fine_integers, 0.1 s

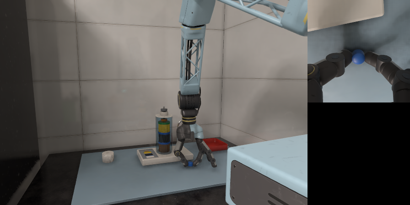R 706 -39 35, -2 -5 -100, -34 -94 5, 17, tips 0 -22 175, 30 95 177, 0 18 178, -30 95 177. Camera -33 414 415, 93 -35 -13, -36 -93 -1
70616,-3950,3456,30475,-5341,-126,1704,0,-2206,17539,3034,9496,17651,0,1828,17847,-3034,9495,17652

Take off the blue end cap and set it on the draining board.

70624,-3944,3459,30483,-5272,-119,1831,0,-2289,17546,3034,9487,17658,0,1890,17831,-3034,9487,17658
